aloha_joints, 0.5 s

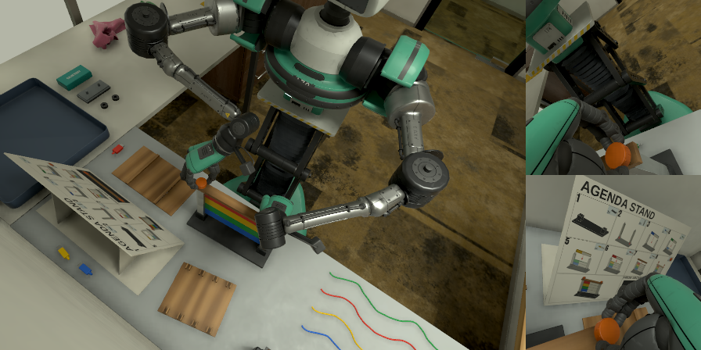R joints 93 35 -101 119 56 -103 127, 426 -109 228, 1 0 -100, 72 -70 0, 22, tips 16 27 124, 24 64 126, 6 64 125, -10 43 56, -22 41 51. L joints 90 29 -97 76 121 -103 -124, 425 122 226, 0 0 -100, 99 13 0, 22, tips 14 -28 124, 24 -65 125, 6 -65 125, -10 -43 56, -22 -42 51. Torso joints 356. Base. Camera 786 142 990, -52 -13 -84, -48 87 16
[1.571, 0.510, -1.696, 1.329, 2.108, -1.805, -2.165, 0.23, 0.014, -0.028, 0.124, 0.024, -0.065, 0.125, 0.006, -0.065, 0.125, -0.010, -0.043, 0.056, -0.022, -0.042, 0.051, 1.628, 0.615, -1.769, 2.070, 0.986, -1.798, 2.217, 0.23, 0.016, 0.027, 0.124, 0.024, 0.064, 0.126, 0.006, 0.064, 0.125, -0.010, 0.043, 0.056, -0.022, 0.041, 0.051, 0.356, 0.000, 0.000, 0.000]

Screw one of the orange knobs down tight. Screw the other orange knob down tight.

[1.560, 0.554, -1.679, 1.354, 2.131, -1.745, -2.042, 0.25, 0.014, -0.027, 0.124, 0.024, -0.067, 0.125, 0.007, -0.067, 0.125, -0.010, -0.043, 0.055, -0.021, -0.041, 0.051, 1.642, 0.661, -1.784, 2.120, 0.940, -1.726, 2.099, 0.25, 0.016, 0.026, 0.124, 0.024, 0.065, 0.126, 0.006, 0.065, 0.125, -0.010, 0.043, 0.056, -0.021, 0.041, 0.051, 0.356, 0.000, 0.000, 0.000]
